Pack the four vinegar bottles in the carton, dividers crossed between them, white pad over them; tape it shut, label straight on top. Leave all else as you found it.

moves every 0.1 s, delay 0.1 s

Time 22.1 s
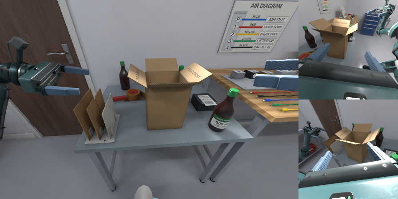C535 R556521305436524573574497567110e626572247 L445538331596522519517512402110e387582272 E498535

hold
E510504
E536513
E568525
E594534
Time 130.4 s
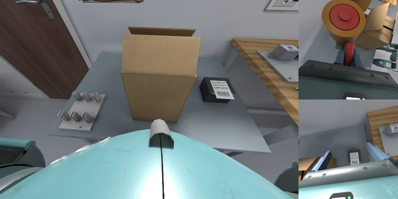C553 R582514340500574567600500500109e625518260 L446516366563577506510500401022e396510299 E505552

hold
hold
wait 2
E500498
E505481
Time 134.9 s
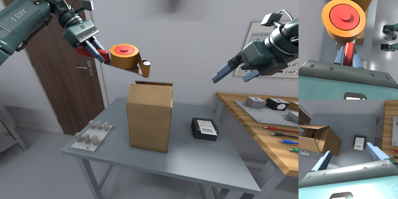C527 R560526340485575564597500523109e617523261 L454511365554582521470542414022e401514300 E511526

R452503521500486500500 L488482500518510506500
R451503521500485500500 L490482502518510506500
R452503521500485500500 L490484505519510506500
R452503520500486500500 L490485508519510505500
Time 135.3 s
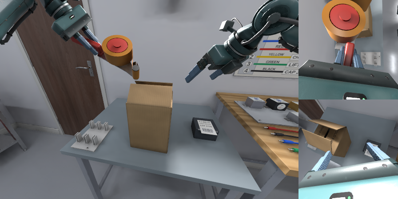C527 R540528350472576559590500543109e606522274 L449504366550579536453559435022e398513298 E511526

R452504520500486500500 L490487510519510505500
R452504521500486500500 L492489513518510506500
R453503521500486500500 L493490516518510506500
R453504520500486500500 L493491517519510506500
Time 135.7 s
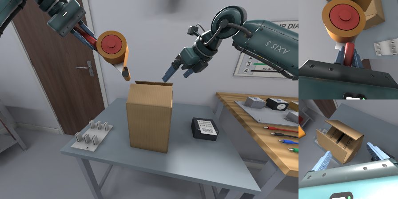C527 R519529358461577551579500562109e591522285 L446500372549572549438568461022e397514297 E511526

R453504520501486501500 L492491518519510506500
R453504520501486501500 L493491518519510506500
R456504519500487500500 L494491518519510506500
R465503515500490500500 L494491517518510506500
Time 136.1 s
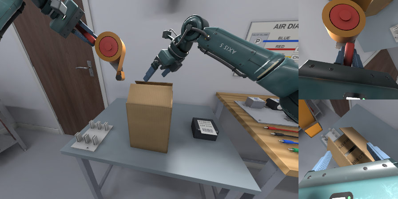C527 R499531367451577541564500577109e570523293 L443497380550561561428568491022e395516297 E511526

R476502510501493500500 L493491516517510505500
R490501505 L496493513514508504500
R497500501 L497494509511506503500
R501499500500500500500
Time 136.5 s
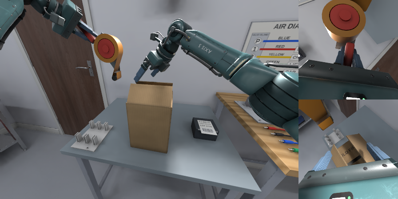C527 R492532370448577538559500581109e562522294 L440494386554551566423562515022e395518298 E511526

R501499500
L500499499500500499500
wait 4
R500499500
hold
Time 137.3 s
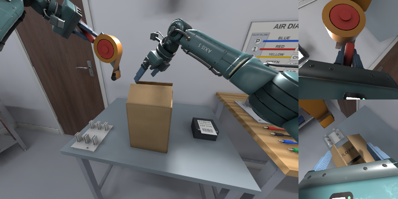C527 R492532370448577538559500581109e562522294 L440494386555551567423562516022e395519298 E511526

R500499500
hold
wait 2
Re497510503
R501501500e494517506
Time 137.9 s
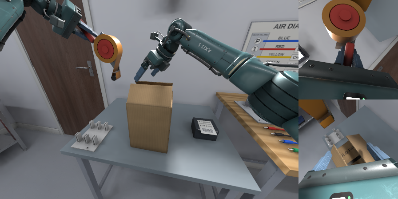C527 R492531370448577538559500581109e561524295 L440494386555551567423562516022e395519298 E511526

Re491519506
Re491516504 L500499500
R500501500e488516504
Re487516503
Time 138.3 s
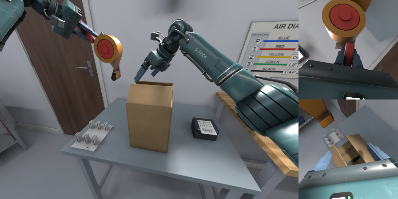C527 R492531370448576538559500581109e557531297 L440494386555551567423562516022e395519298 E511526

Re487514502
R500501499e485512503
Re483512502
R500501500499500499500e482509499
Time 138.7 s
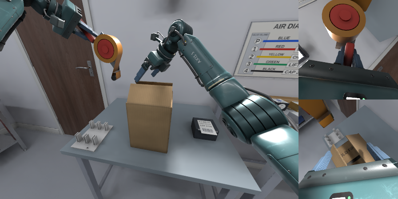C527 R492531370448576538559500581109e551537298 L440494386555551567423562516022e395518298 E511526

R500501500e482506499
Re483507498
R500501500e482508497
R500501500e484505498
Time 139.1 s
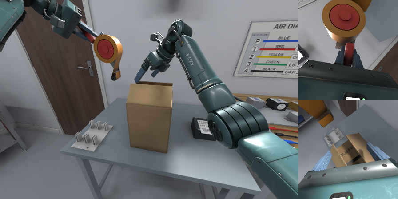C527 R492531370448577538559500581109e543540297 L440494386555551567423562516022e395518298 E511526

Re488503498
hold
hold
hold
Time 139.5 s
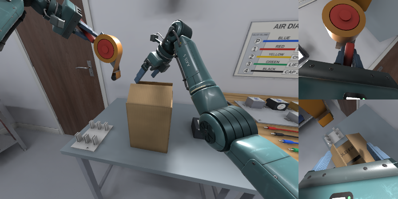C527 R492531370448577538559500581109e540540296 L440494386555551567423562516022e395518298 E511526

R501509499e506510502
R502520499e510522503
R502528499e514529501
R500529498501501501460e514531501
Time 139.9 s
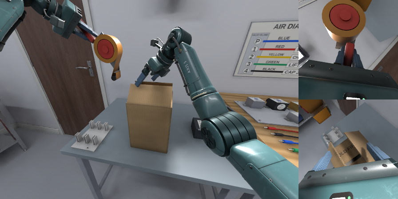C527 R493539370448577538559500581109e543548297 L440494386555551567423562516022e395519298 E511526

R498527499502504501460e514529500
R496524501502507502470e512527498
R495518502504510502500e511524497
R495513502505514503500e512523496 L502499500
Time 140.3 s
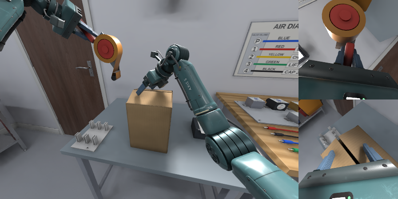C527 R491548370450573546566498575079e549559297 L440494386555551567423562516022e395519298 E511526

R497508503506517504500e514516498 L511498500500500500500
R497505503507518505500e517512498 L523498499500500502500
R498503503508518505500e516507499 L536496498501500504500e511489504
R498502502507519505500e515502499 L546495497501500505500
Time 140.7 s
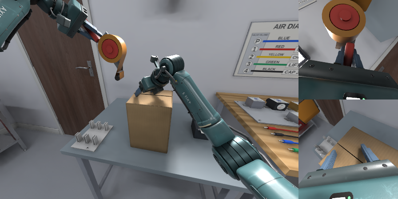C527 R490550370459563565583496556076e556565296 L449493386552552567420558517022e398516300 E511526

R499502502507519504500e513497500 L552495497501500505500
R499502502508519504500e512493501 L553495497501500505500
R499502502508519504500e508490502 L553495497502500505500
R500501501507518505500e504489502 L553495495502501506500
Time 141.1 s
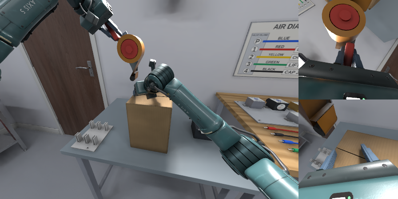C527 R489550371475552582595497531076e560562297 L472492384547555568416551517022e409510303 E511526

R500501501505515504500e502487502 L552496492501501507500
R500501501504511503500e501487502 L551496490501500507500
R501501501502506501500 L551496487502500507500
R501501501 L550496486502500508500
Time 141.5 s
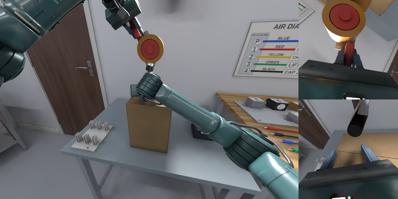C527 R489550371486545588599500515076e561558297 L494491380541559570410540519022e424503305 E511526

R501501501500501500500 L550497485502500509500
L550496485502500509500
L549498485502500508500
L549499485502500508500
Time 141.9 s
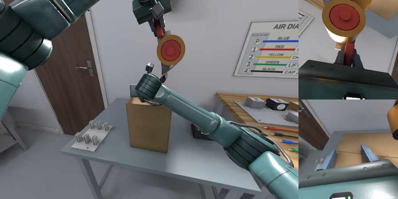C527 R489550371487545589599500515076e560558297 L515490374532562571406526520022e443496303 E511526

L547507484502500509500
L545516483503500509500
L539526484502500509500
L534530486502500508500
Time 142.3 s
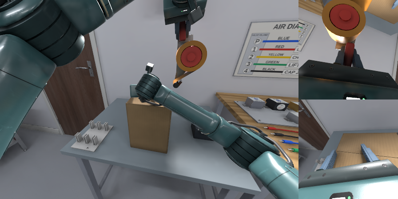C527 R489550371487545589599500515076e561558297 L535497367523564574403512521022e460495300 E511526

L526527489501500507500
L517519491501500504500
L507509495500500502500
L502502499
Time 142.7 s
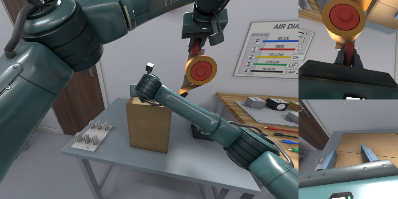C527 R489550371487545589599500515076e560558297 L543506363518564575402504521022e466497299 E511526

hold
hold
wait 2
L499499500
hold
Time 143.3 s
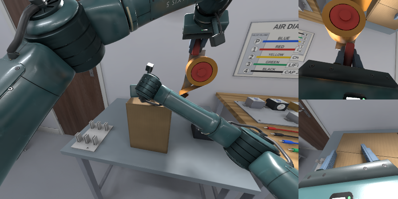C527 R489550371487545588599500515076e561558297 L543506363518564574402504521022e466497299 E511526

hold
hold
L499508501
L499518502
L498528504
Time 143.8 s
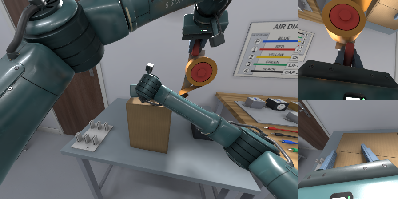C527 R489550371487545588599500515076e561558297 L542508363518564574402504521022e464498301 E511526

L497534504
L497531503
L497521502
L492510502500500500500
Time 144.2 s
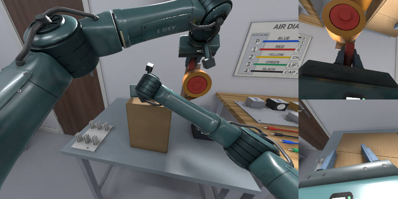C527 R489550371487545588599500515076e561558297 L541521365518564575402504521022e460502305 E511526

L486504502
L482499503
L483497504
L488491503
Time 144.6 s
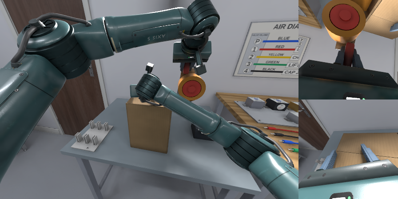C527 R489550371487545588599500515076e561558297 L536523366519564574402505521022e453502307 E511526

L491485502
L493478501501499503500
L494475501501499503500
L494475501501499502500
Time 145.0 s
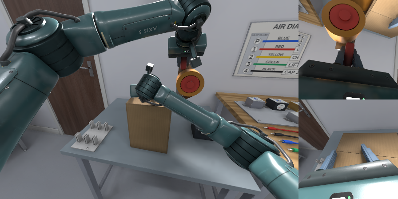C527 R489550371487545589599500515076e560558297 L534516366522564574403508521022e452500306 E511526

R500500499 L494478501500499502500
R500494492e505490501 L491481502500500501500
R500488481e508481502 L488484502501500500500
R499487465e514475501 L484494503500500498500
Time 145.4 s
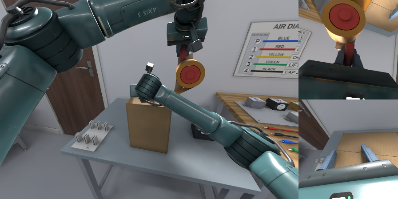C527 R489549368487545588599500515076e563554297 L532508367523564573403510521022e451498304 E511526

R498491452e518470500 L481503503500500498500
R499498446e515477499 L476506505499500495500
R502503446499500500534e512480498 L471505507498500492500
R512506453498501500500e521475495 L464504509497500490500
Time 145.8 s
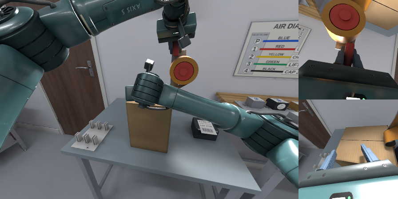C527 R489547348487545588599500515076e569544297 L523507368526563573404516521022e439500306 E511526

R524507461497502500500e528474492 L460505509497500489500
R539500476496503500500e537478487 L456507510496500487500
R550489489495503500500e543486483 L453508511496500487500
R554486495494504500500e545493480 L452510510496500487500
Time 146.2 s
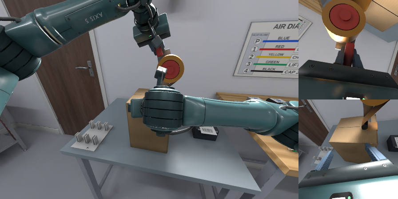C527 R502548334490548587599500511108e585536292 L505508372538560571409535520022e418508307 E511526

R555484496494504500500 L454511510496500488500
R554484496494504500500 L454513511497500488500
R555485496494504500500 L454515511497500488500e461525487
R554485495495504500500 L455516510497500489500
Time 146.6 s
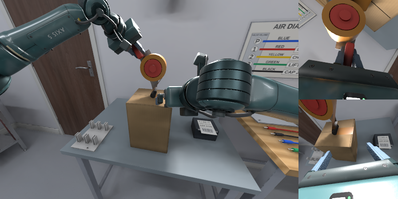C527 R525542332494556583600501506110e603535281 L485511376551553568419556518022e400519302 E511526

R554485495495504500500 L456517510497500489500
R554486496494504499500 L458518510497500489500
R555485496494504499500 L458520510497500490500
R554485495495504500500 L458521510497501490500
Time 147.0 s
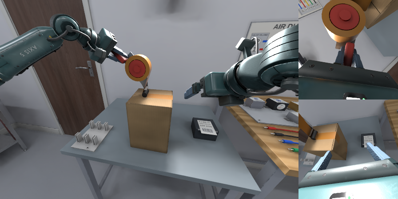C527 R549536329499563578600501500110e616535267 L467516380562543566433573515022e387530295 E511526

R554485495495504500500 L459521510497501490500
R554486496495504499500 L460522510497500490500
R554486495495504499500 L462522509497500490500
R554486495494505500500 L464520508497500490500
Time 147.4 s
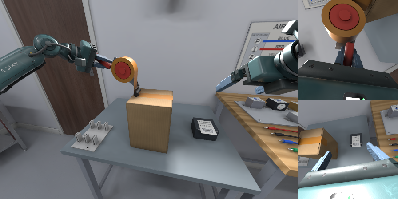C527 R572529327503569573600501495110e624536255 L450522383570532563451586511022e379539288 E511526

R551486495495504500500 L467518508497500489500
R541489496496503500500e506496484 L474523507497500489500
R529493497497503499500 L482524505498500486500e494510490
R515496498 L489525503497499487500
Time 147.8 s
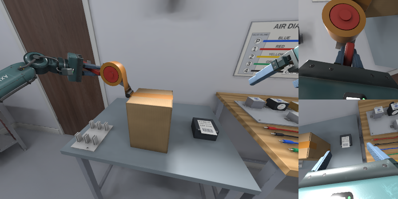C527 R591524325507574567599501489110e627534248 L438532386575523562466594507022e376545283 E511526

R505499499 L495522501497499489500
L503515499498500493500
R500500500 L506510498500500496500
L505511499500500497500
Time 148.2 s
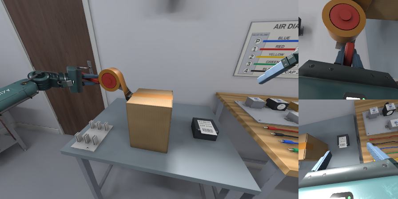C527 R594523325508574566599500488110e627534247 L436540386577515562478597504022e375547281 E511526

L504515499
L504519499
L505518499500501499500
L509504498501501505500
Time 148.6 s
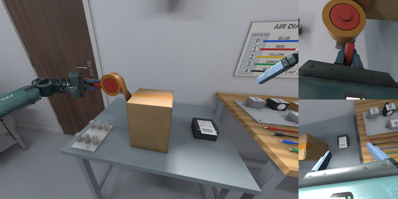C527 R594523325508574566599500488110e627534248 L436548386577515562478597504022e375550280 E511526

L513486497502501511500
L515476496503500514500
L514475497503500514500
L515475497503500514500
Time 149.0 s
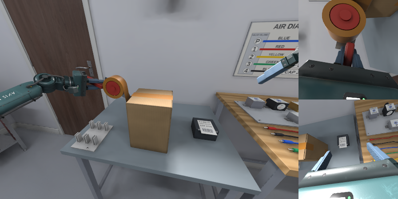C527 R594523325508574566599500488110e627534248 L441544385573527563459591508022e376545283 E511526

L516476496503500514500
L518477495503500515500
L520478495503499515500
L521479495504499515500e511482513
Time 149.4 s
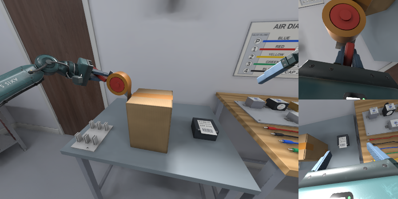C527 R594523325508574566599500488110e627534248 L448534384565541564439578513022e380539288 E511526

L522481495504500515500e513481514
L522481495503500515500e515480514
L521484495503500514500
L514489497502500508500
